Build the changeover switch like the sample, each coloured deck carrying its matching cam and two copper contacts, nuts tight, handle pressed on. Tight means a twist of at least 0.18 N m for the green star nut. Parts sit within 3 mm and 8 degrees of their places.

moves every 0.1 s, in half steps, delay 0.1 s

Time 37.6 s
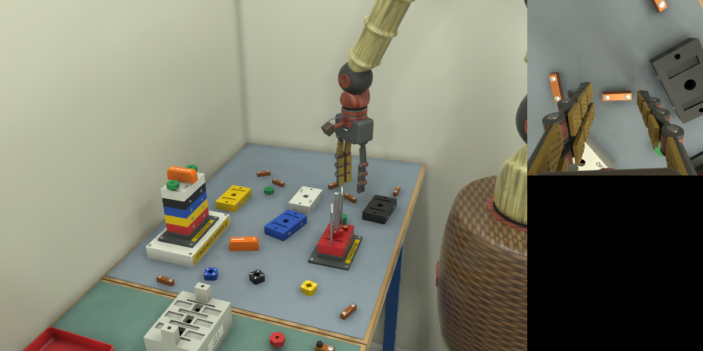C527 R549662556500600500555500417052e589505513

hold
hold
R502510497
R503524495
R503530495
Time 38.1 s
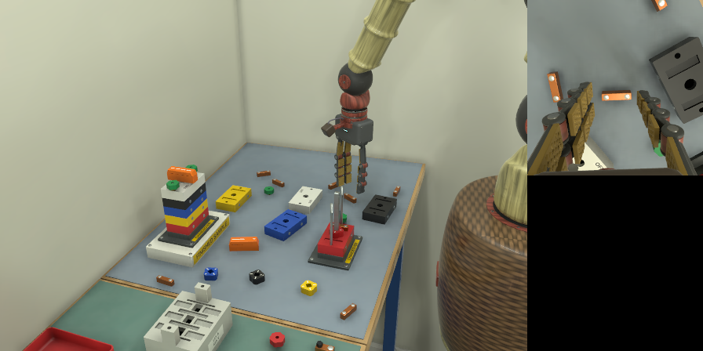C527 R549663555500600500555500417052e589505513

R502524497500500500483
R501516498
R501512498
R501506498
hold
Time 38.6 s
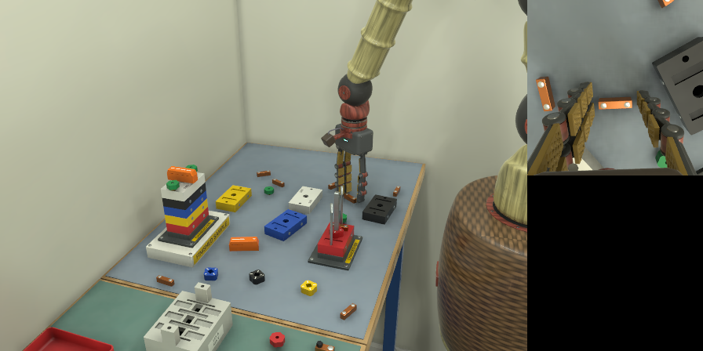C527 R549669555500600499555499417050e586509516

hold
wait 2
R501496498500500500494
hold
hold
R500474496500500500490
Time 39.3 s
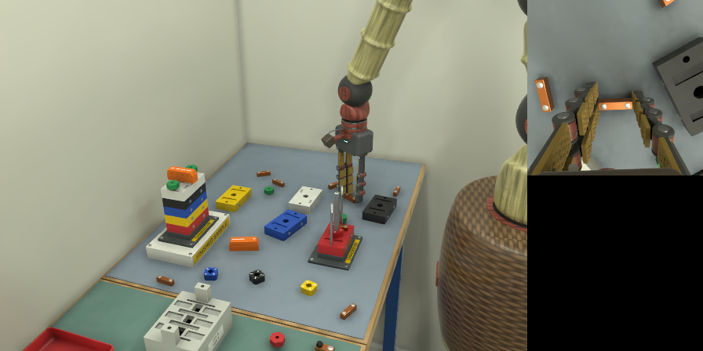C527 R549669555500600499555499417039e586510516

R499448490500498500500
R494416472502490501500
R488402449500484500500
R478394427500476500500
R472398411498470499500
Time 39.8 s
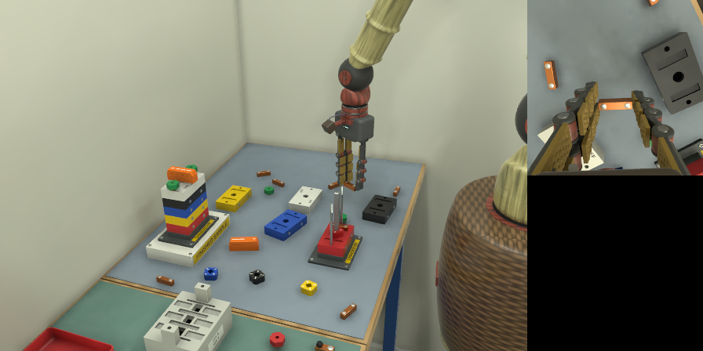C527 R548653549499600500561501421038e594498502

R470408399498466499500
R468416394497464498500
R467424386497462498500
R464432382497462501500
R464442379497466501500
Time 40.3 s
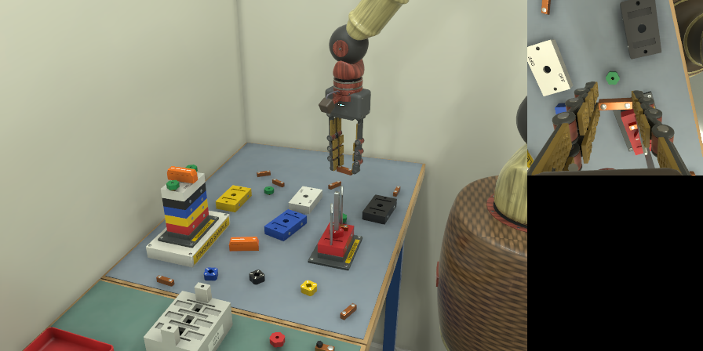C527 R541634526501600501580500440038e603490486

R465456377496470500500
R467478388496476500500
R470504407497482501500
R481538438497490501500
R489566465
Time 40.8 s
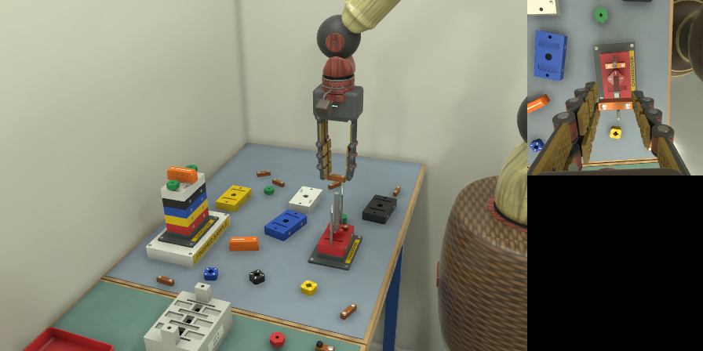C527 R531626496501600501592500461038e606487476

R497596486
R499612497
R504606500499498502500
R504584500
R504556500
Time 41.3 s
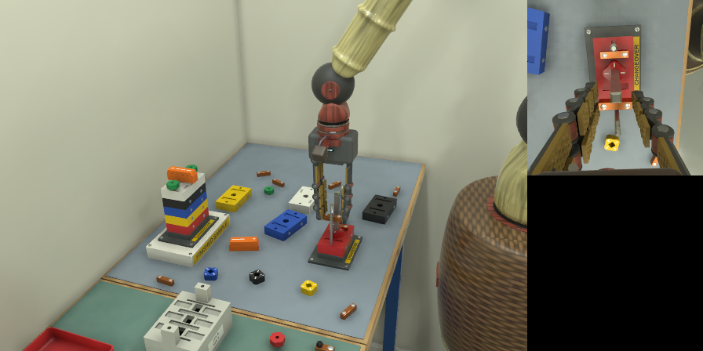C527 R530650493501600500593499463038e588496480

R504536500
R502516501
hold
hold
hold
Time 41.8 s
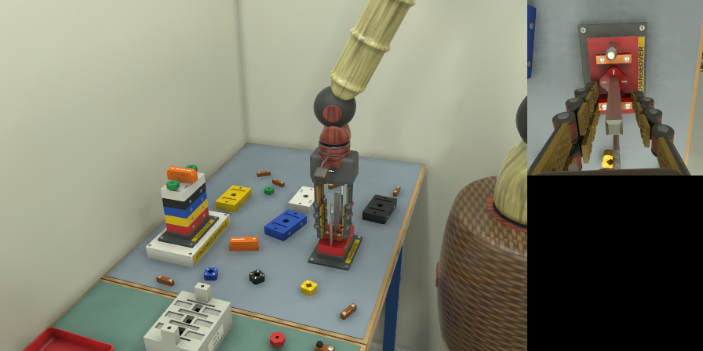C527 R530657493500600500593500463038e584499481

hold
hold
R504496505
hold
R502496504
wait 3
R504498500
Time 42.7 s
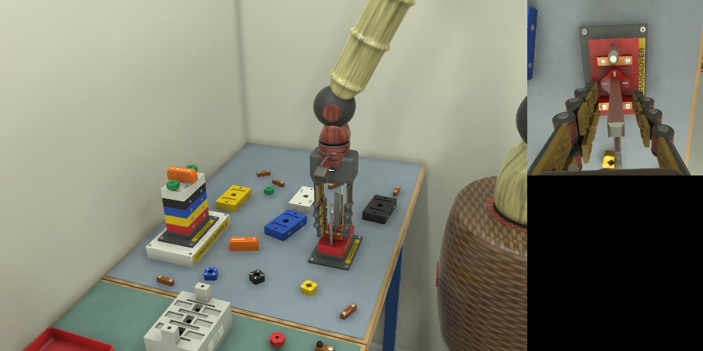C527 R530657493500600500593500463038e584499481

R504502500
R504506500
R502506501
R502506501
R502506501
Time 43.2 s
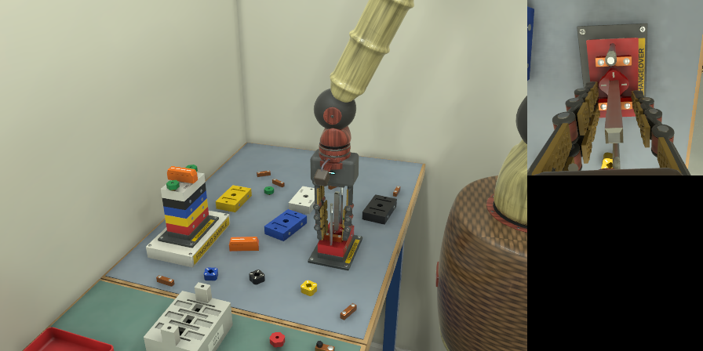C527 R531659493500600500593500463038e583500482

R503504502
R503500502
hold
hold
R504498500500500500510
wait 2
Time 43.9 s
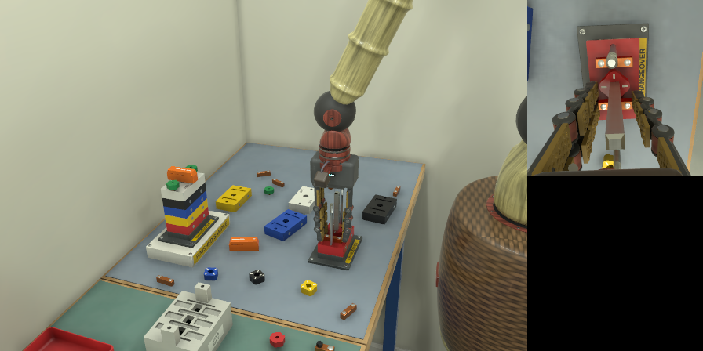C527 R531660493500600500593500463038e583500482

R502498501
hold
hold
hold
hold
R503476502
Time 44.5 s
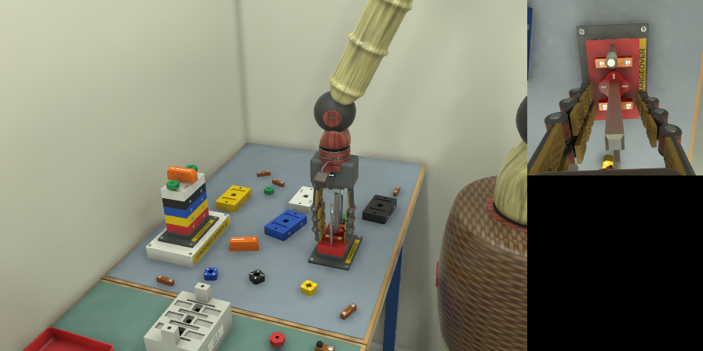C527 R531660493500600500593499463048e582500482

R503448502
R502412501
R504392500500500500521
R502384501
R498392506
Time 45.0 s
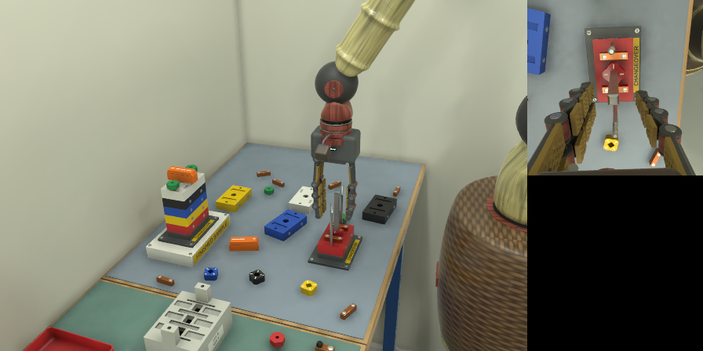C527 R531640493500600500593500463049e598491478

R485414519
R470438535
R447466561
R428486582498502499500
R419508596
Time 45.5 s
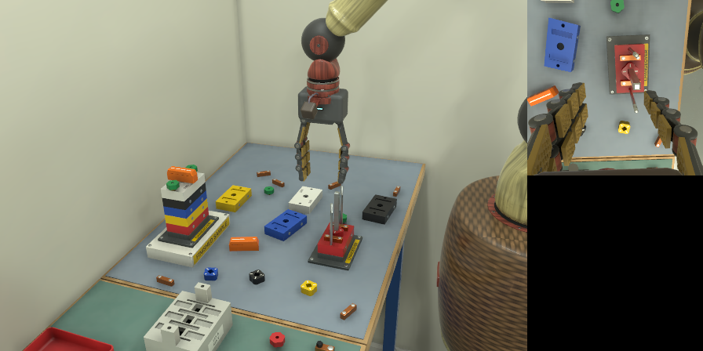C527 R523626502500600500593500463070e601488479

R416520601500502500500
R417530599502502501500
R417536596503502502500
R418542594503502502500
R418546594
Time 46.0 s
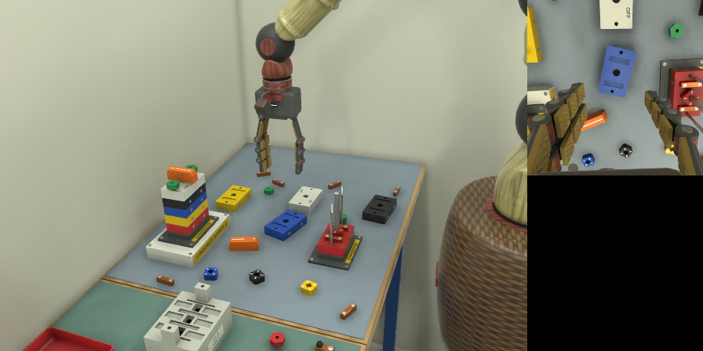C527 R499635528501600499592498461070e575501495

R418550594502502504500
R422554592
R423558590502502504500
R426562585503502502500
R436566573
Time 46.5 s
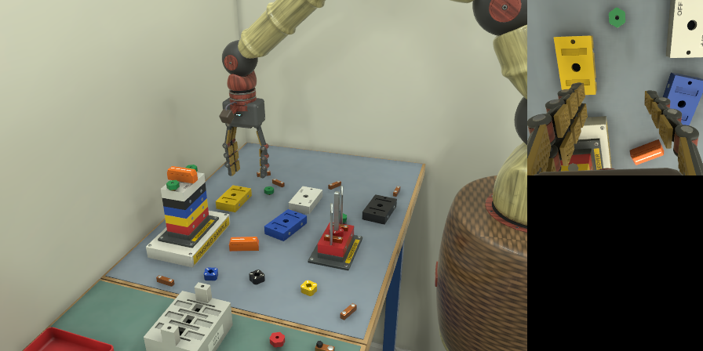C527 R481647549501600499591499459070e559515507

R448562555
R469550533
R486536515
R499518502
hold
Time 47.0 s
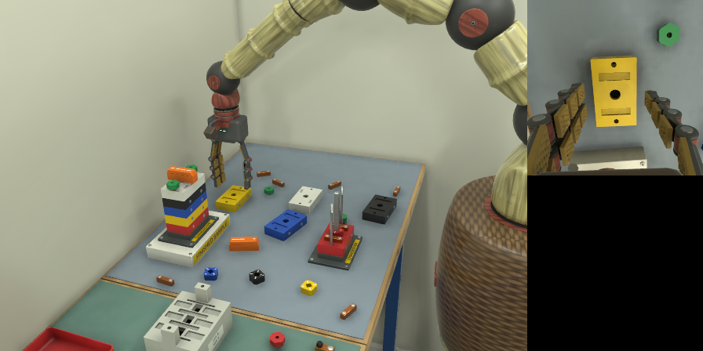C527 R471661559501600499591499459070e548532516

hold
hold
hold
hold
hold
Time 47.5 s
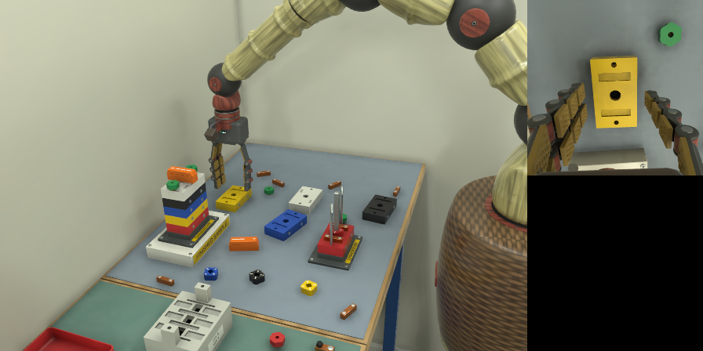C527 R471661559500600500591500459070e548532516

R502496497
hold
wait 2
R500510496
R499524494
R502534494
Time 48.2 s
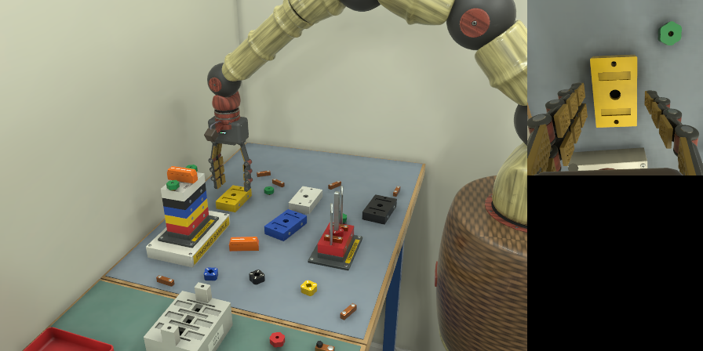C527 R471663558500600500591500459070e547534516

R501528498500502500483
R503520499
R503514499499500502500
hold
hold
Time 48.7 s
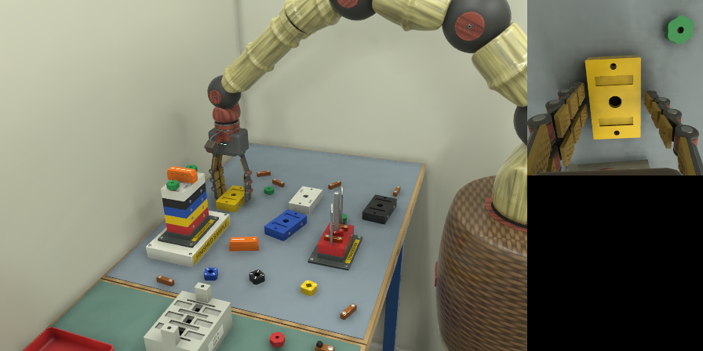C527 R471669558500600499591500459065e546537517

R501496498
hold
hold
R505478496500500500490
R512456489500500500490
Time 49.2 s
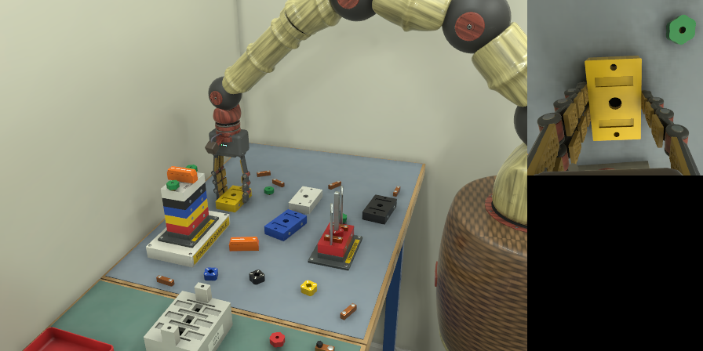C527 R471669558500600499591500459057e546537517

R530432472502500501490
R551424450
R568422432
R575424425498498499500
R581430419
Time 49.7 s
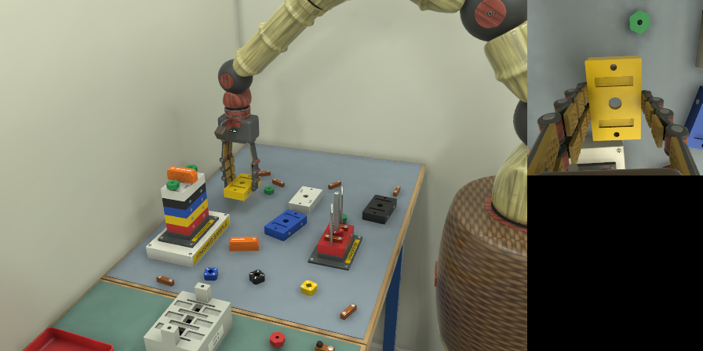C527 R479655550499600500591501459057e555521510

R581434419498498496500
R585438417498498496500
R586438415
R587442413498498499500
R587444413
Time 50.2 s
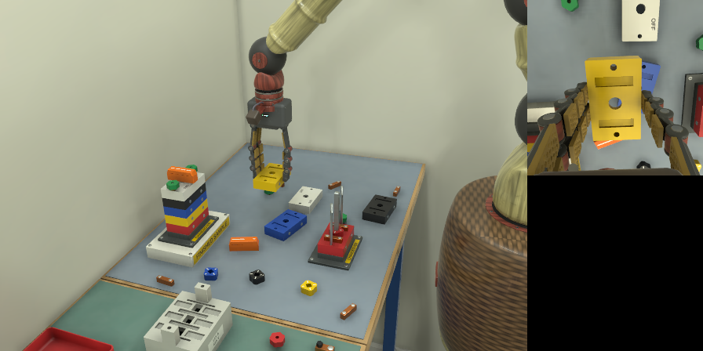C527 R502638527499600500592501460057e579499493

R587448413499498497500
R590452413498498496500
R589460414
R584468418
R568484435
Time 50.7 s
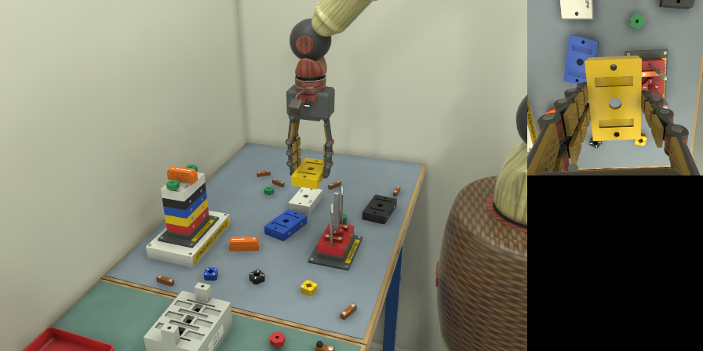C527 R524627506499600500592501462057e602488479

R550502452498498499500
R529518473
R514522490498500499500
R503514499
hold
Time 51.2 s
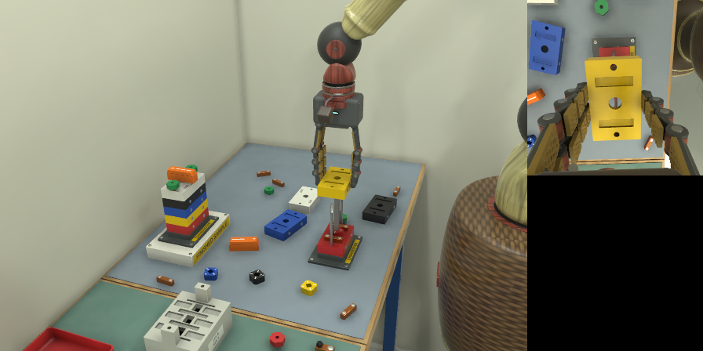C527 R532629497500600500593500463057e606488477

hold
hold
hold
hold
R502498504
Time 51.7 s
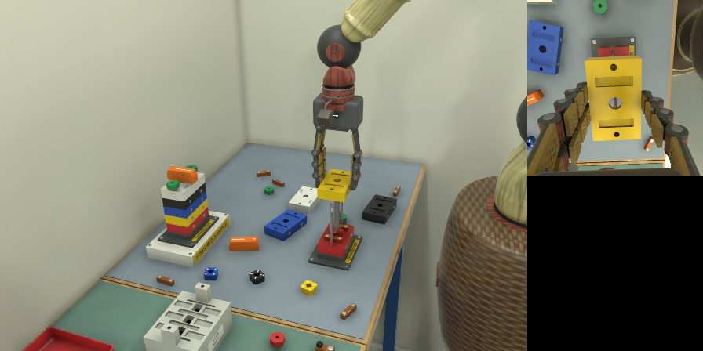C527 R532629497500600500593500462057e606488477

hold
hold
hold
R503500502
R503504502
R503508502
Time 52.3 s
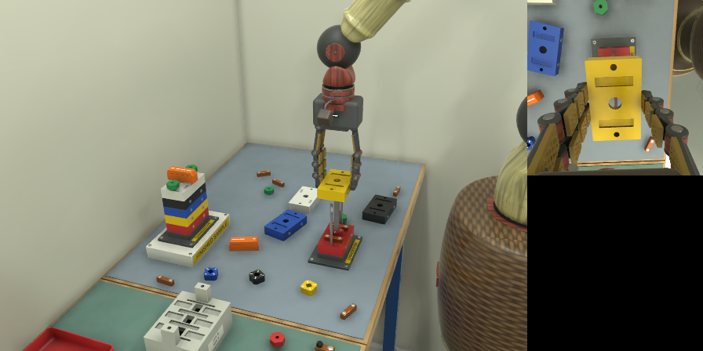C527 R532630498500600500593500462057e606488477

R502508501
R502508501
R502508501
R503508502
R503508502
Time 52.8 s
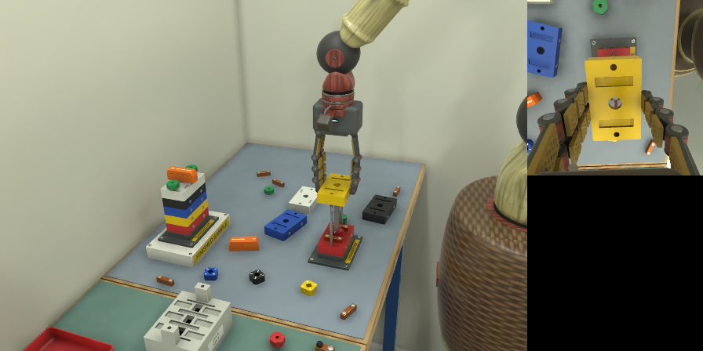C527 R532633498500600500593500462057e603489478

R503506502
hold
R502498501
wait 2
R502520501
R502546501
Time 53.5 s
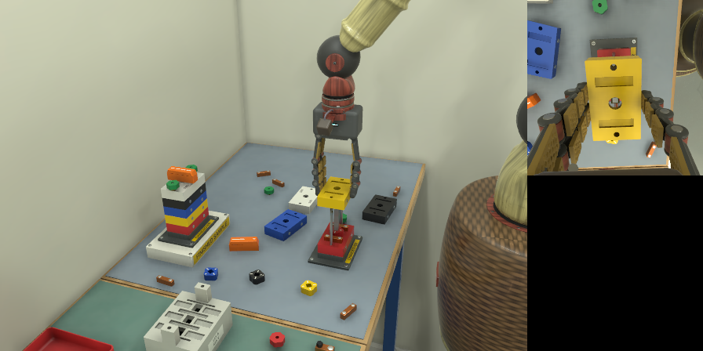C527 R532634498500600500593500462057e602489478

R504568500
R502574501
R504574500
R504568500
R503550502
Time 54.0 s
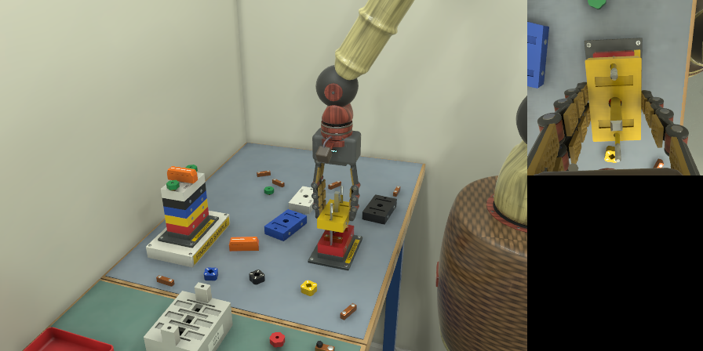C527 R532652498501600499593499462057e588497483

R502532501501500503510
R502512501
hold
hold
R502500501498500499500
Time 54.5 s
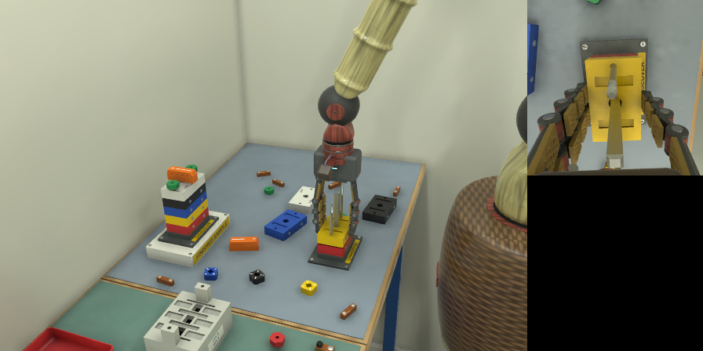C527 R533658498500600500593500462061e585499483

hold
hold
hold
hold
R503474502
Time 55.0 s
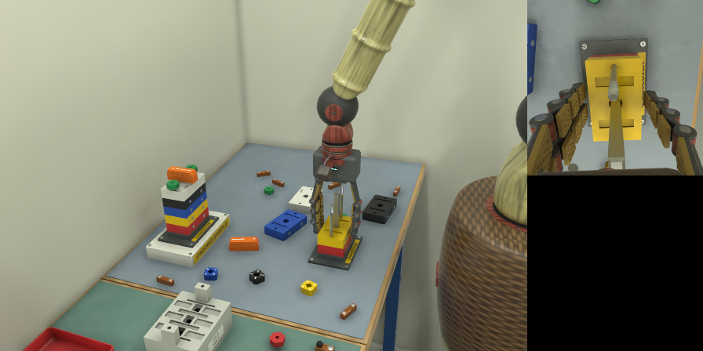C527 R532659498500600500593500462067e584499484

R503446502500500500478
R502410501
R500392496
R491392480
R480406461500496500500
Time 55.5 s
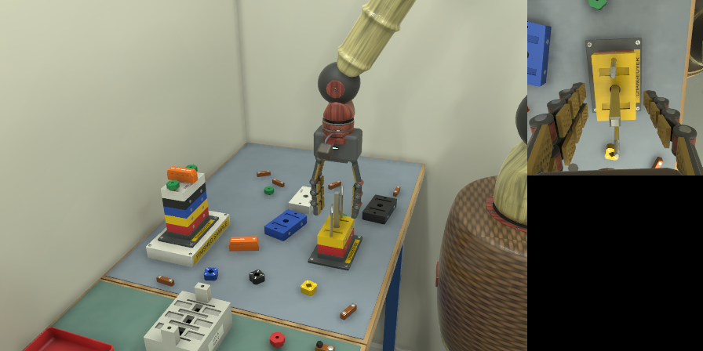C527 R532644497500600500593500462067e596492480

R464436434498488499500
R452466412498476499500
R445510398498462499500
R445544393500452500500
R454580406498448499500
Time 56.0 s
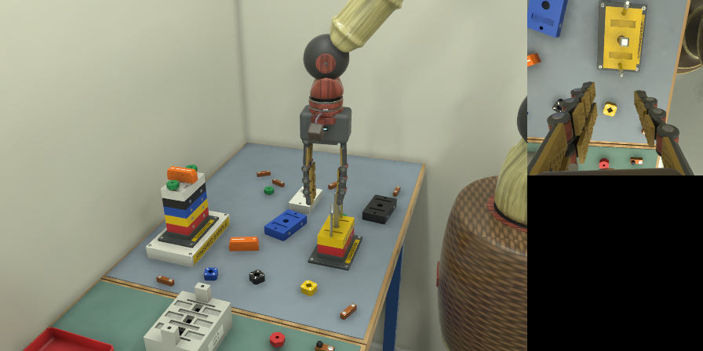C527 R522633478500600500598500481045e595491472

R463600424497450501500
R478608453497460501500
R490600472498472503500
R498576489498486503500
R502550497
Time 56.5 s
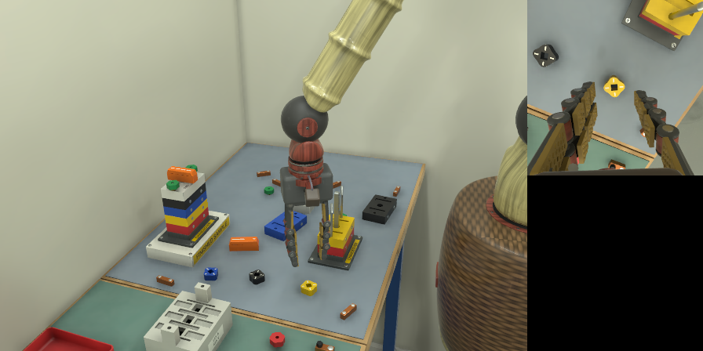C527 R514657463501600500599499515045e575502468

R503524499
hold
R502500501
hold
hold
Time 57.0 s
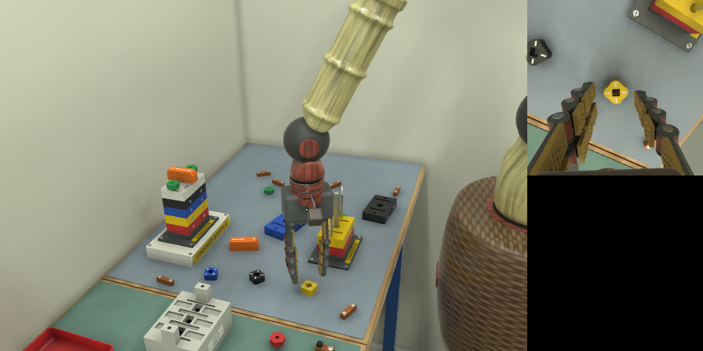C527 R515662463500600500599500515045e572504468

hold
R503510499
R504524498
R506532499
R503528499500500500483
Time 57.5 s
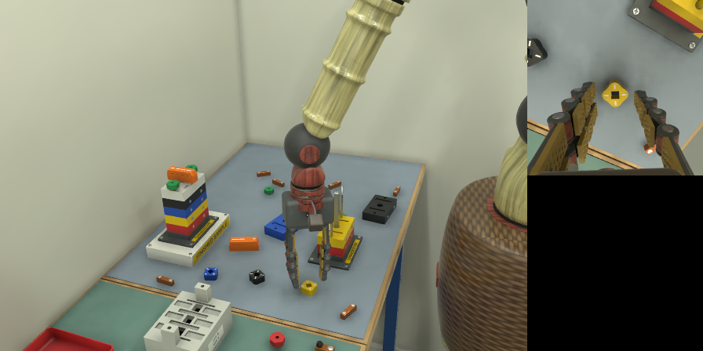C527 R515665463500600500599500515045e571506467

R502520501
R502514501
hold
hold
hold
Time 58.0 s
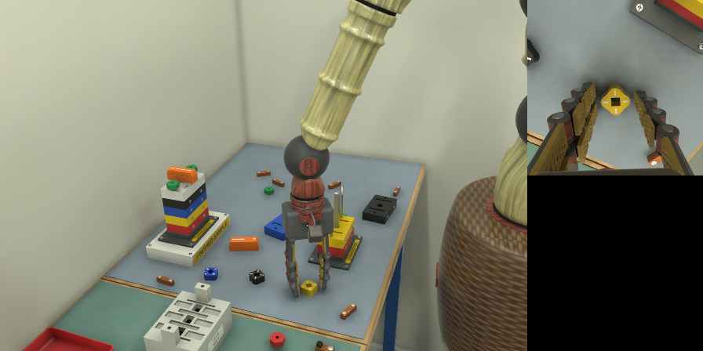C527 R515670463500600500599500515045e567509467

hold
hold
hold
hold
hold
hold
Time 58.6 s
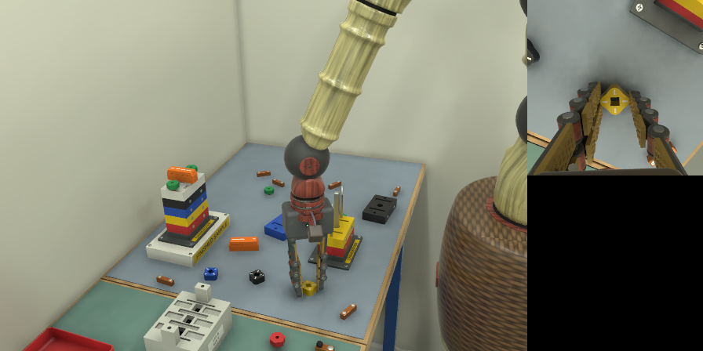C527 R515670463500600500599500515032e567509467

R503474502500500500490
R503448502500500500490
R504410505499508502490
R509386513500516500500
R517372530500528500500
